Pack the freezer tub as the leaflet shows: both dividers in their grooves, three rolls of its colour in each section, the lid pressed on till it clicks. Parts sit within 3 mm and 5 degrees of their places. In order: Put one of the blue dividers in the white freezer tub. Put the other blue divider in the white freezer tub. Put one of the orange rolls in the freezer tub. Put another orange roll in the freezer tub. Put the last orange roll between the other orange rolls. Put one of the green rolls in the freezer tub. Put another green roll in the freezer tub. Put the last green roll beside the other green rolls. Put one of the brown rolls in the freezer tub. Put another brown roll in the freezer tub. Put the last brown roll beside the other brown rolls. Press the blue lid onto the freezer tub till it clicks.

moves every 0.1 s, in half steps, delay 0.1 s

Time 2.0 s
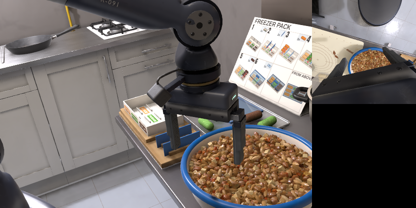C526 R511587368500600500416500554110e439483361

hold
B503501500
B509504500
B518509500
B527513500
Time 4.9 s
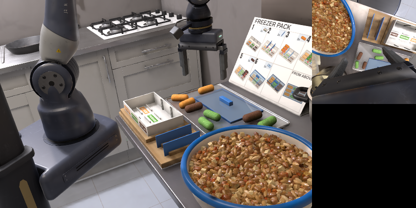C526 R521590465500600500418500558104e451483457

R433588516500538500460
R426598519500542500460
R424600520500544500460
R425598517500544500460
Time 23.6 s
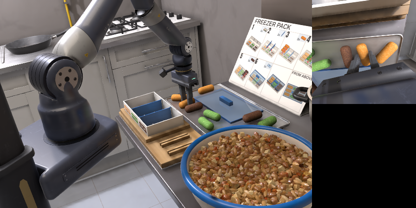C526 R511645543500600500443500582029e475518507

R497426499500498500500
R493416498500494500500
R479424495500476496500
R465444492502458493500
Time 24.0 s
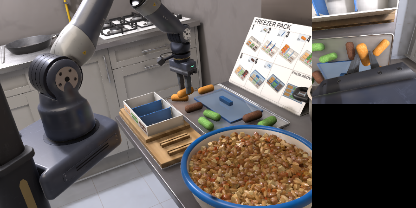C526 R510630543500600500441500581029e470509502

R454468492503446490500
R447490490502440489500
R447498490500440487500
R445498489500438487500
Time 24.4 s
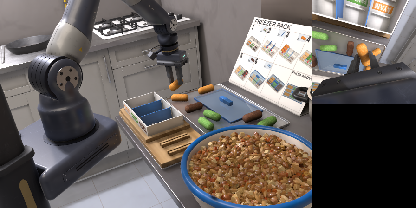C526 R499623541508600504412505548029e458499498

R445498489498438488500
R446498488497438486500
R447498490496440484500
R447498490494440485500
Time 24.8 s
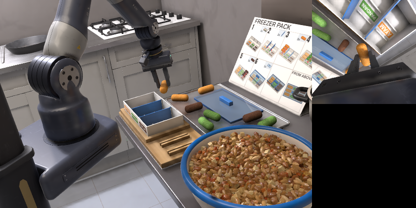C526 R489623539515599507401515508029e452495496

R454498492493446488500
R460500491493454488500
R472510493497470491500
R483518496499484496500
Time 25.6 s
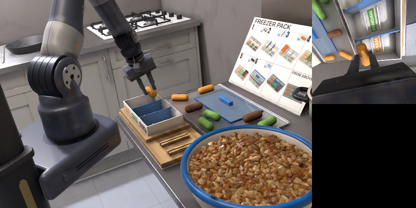C526 R477625538523597511412526460029e445493498

hold
R500520500
R500540500500502500500
R500546500
R499540498
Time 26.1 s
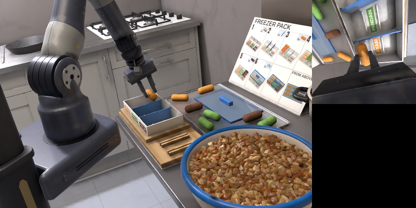C526 R477630538523597510412526461029e447496501

R499530498
R501520497500500500510
R501510497500500500503
hold
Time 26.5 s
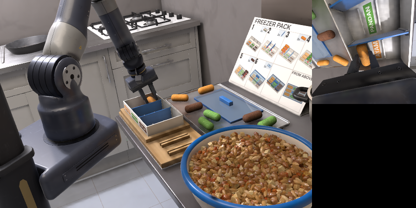C526 R477637538523597510411525461033e449501507

hold
hold
hold
hold
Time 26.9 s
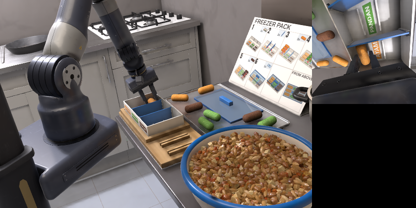C526 R477637538523597510411526461032e450501507

R495480498
R492458496
R501446502498492501500
R517448511494482502511
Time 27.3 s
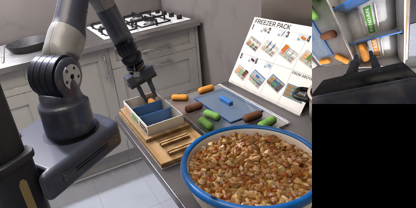C526 R476632538523597510412525460032e447498504

R540470528489466506500
R558494542485452510500
R570506551483444513500
R571506553485440512500
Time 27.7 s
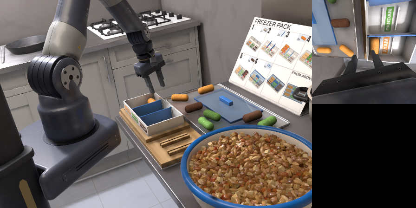C526 R486627545515599507426516435043e450497501

R570504551488440513500
R567506548490442512500
R552518536493454511500
R535532525496468508500
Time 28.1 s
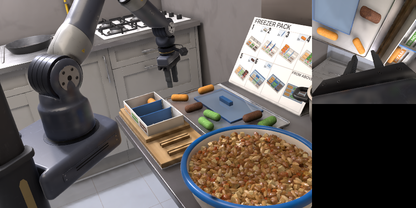C526 R502629556502600501463502407043e464510509

R519538512497482503500
R508538504
R502524499
R499508498502500499500
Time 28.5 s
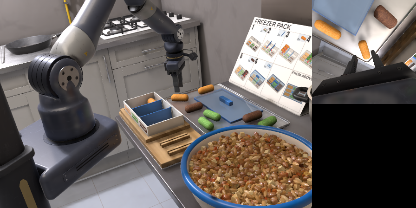C526 R504637558500600499470499405043e468517512

hold
hold
R499516498
R499532496
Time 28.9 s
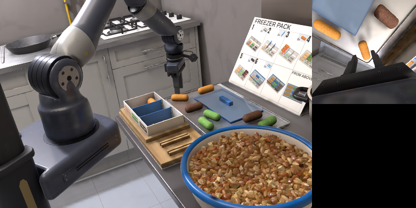C526 R504637558500600500470500405043e468517512

R499534496
R500526496
R499516496
hold
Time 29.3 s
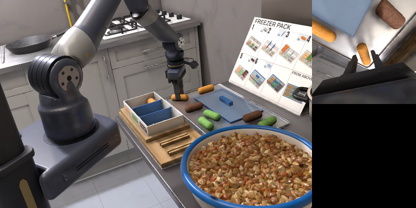C526 R504644558500600500470500405043e470521514

hold
R499498498500500500477
hold
hold
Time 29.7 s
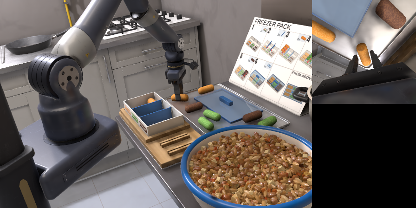C526 R504645558500600500470500405033e470522515

hold
hold
hold
R500474500
R499448498
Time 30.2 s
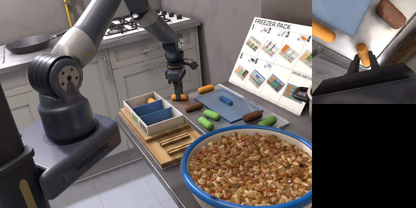C526 R504643558500600500470500405029e469521514

R497426497
R491416493499504503500
R466424477496520506500
R437444457495536508500
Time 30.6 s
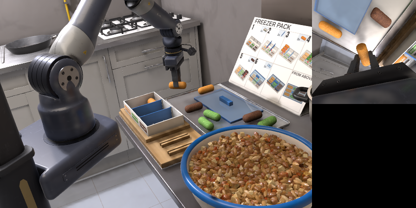C526 R503628557499600500467499406029e466513510

R410468442492548512500
R396488432489556515500
R390498428485560516500
R391498430482560515500
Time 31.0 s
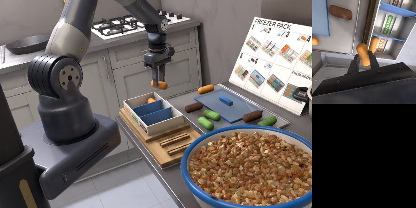C526 R482623544489599495435489425029e457501503

R401498435483554513500
R415500444485544510500
R444510463489530506500
R471518481493516505500
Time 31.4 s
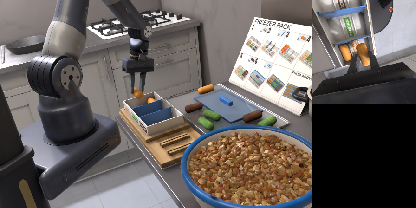C526 R462623532478597490414476456029e450495498

R490512491
R499504496500502500500
hold
hold
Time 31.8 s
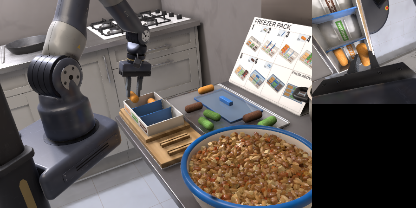C526 R460625530477597489412474460029e450496499

hold
R497520499
R497542497
R499548498
R499542498
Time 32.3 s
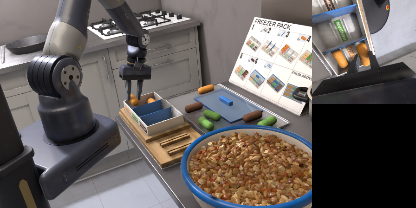C526 R459631530477597489412474460029e453500504

R499532498
R499522498500500500510
R499510498500500500503
hold
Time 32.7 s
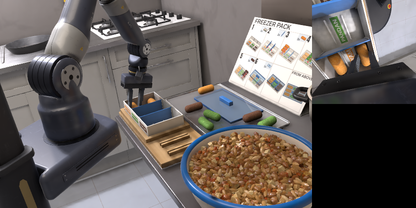C526 R459637530477597489412474460031e455503507

R502500499
hold
hold
hold
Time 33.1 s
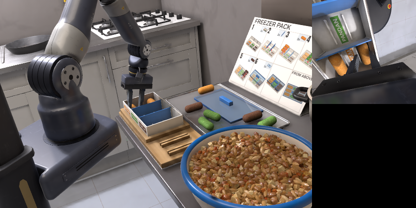C526 R459638530476597489412474460032e455504507

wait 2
R504480500
R510460505500502500500
R520446508499508498500
R532448516499516496511
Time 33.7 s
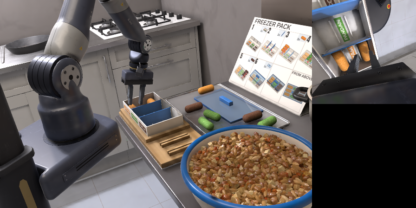C526 R461632531476597489411474462032e454501505

R559468533495534491500
R584492548491552486500
R597502554493560486500
R597504554494560485500
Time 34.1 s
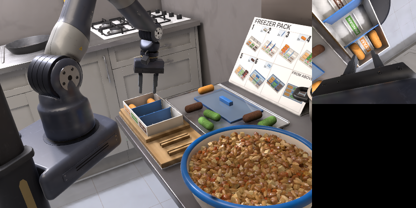C526 R476626539481598491402480492043e456501502

R597504554495560487500
R598504555495562487500
R599502555497562486500
R597502554499562485500
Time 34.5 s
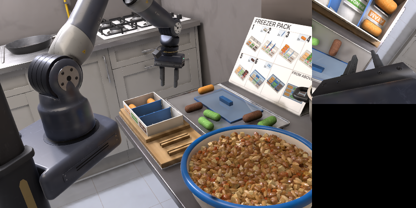C526 R498627551487599494408490537043e465509507

R597502554500562487500
R597502554500560487500
R597502554502560489500
R587504551503556490500
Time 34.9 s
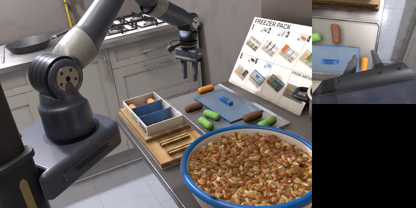C526 R520628563495600497434499575043e473522511

R567518537503544490500
R543532524502528493500
R524538512503514497500
R508538505502506499500
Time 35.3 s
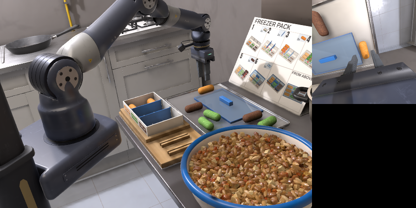C526 R533633570499600499459501591043e480536515

R502522499
R498506501
hold
hold
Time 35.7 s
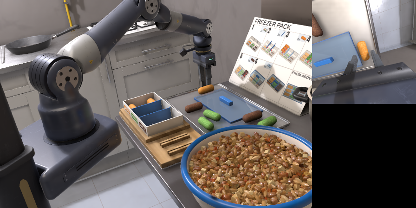C526 R534637571500600500460500592043e481541516

R499498498
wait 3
R501514497
R501530497
R500536496
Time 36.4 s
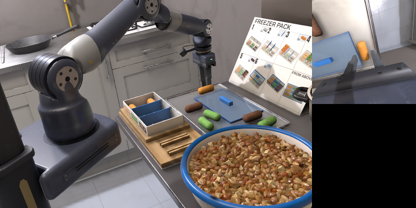C526 R534638571500600500460500592043e481541516

R501528497
R499516498
R499504498
hold
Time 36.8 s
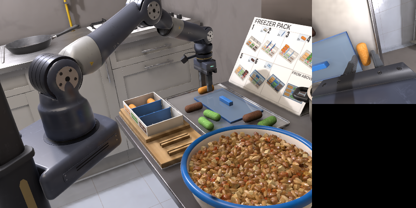C526 R534645570500600500460500592043e482545517

R499498498500500500477
hold
hold
hold
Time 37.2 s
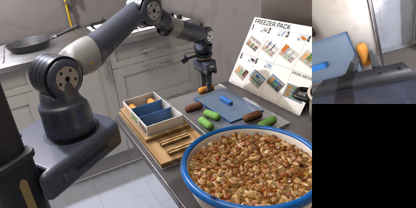C526 R534645570500600500460500592030e482545517

hold
hold
R499470498
R497442499
R495418498502496499500
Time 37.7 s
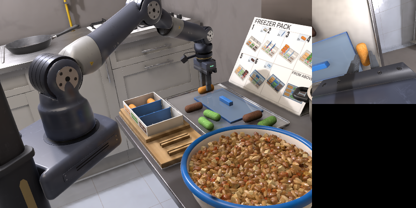C526 R534641570500600500460500592029e482541516

R486410492500490500500
R459424475500472500500
R428452456500452500500
R409474446500438500500
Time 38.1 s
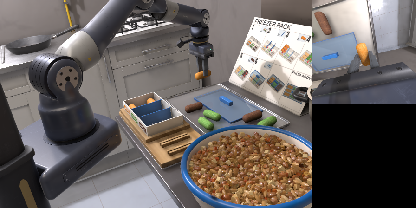C526 R530626568500600500451500587029e478529513

R404490442498432501500
R399498442498432501500
R399500442500432500500
R399498442500430500500
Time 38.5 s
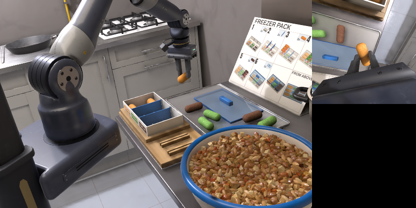C526 R509623557500600500415500553029e466510507

R401498441498432501500
R399498442498430501500
R404498444499432503500
R409498444501436502500
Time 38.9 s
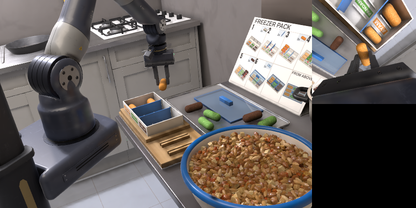C526 R487623545501600500400501503029e455499501

R420500451500444500500
R442508466500460500500
R470516483499480503500
R489512493499492503500
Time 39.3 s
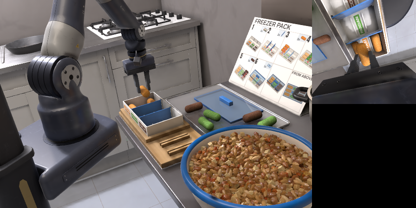C526 R469624535501600500407501462029e447493496

hold
hold
hold
hold
R499518496
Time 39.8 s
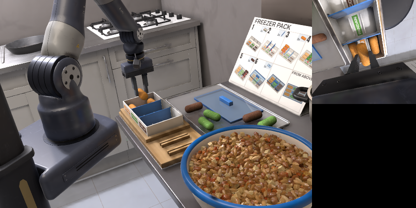C526 R468625534500600500409500459029e447494497

R496538495
R497544497
R499536498
R499526498
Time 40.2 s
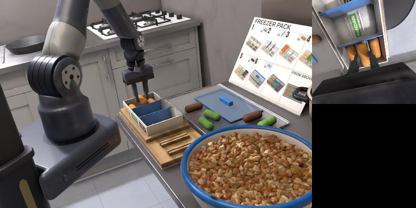C526 R467634534500600500409499459029e450498503

R499518498502500499510
R499510498502500499503
hold
R502498499
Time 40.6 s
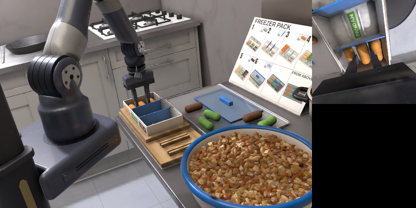C526 R467637534500600500409500459033e451500505

hold
hold
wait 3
R499478498
R503458497
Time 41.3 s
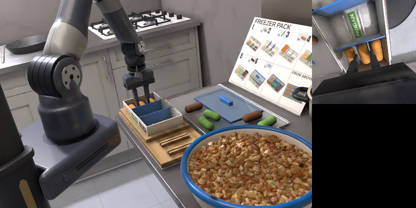C526 R468636534500600500409500459032e451500505

R519452487
R540460475498500501511
R571476454
R597494440
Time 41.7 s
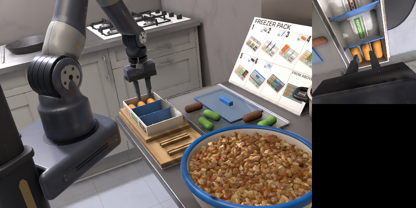C526 R472627531500600500409500459037e450494497

R609504432
R609504432
R609504432
R607504432
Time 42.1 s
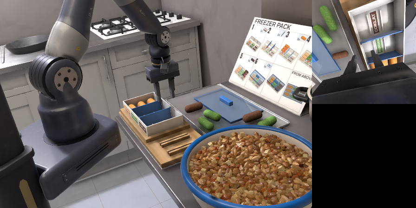C526 R494627517499600500409499459043e462496489

R605506433
R597508438
R576520452
R550532468
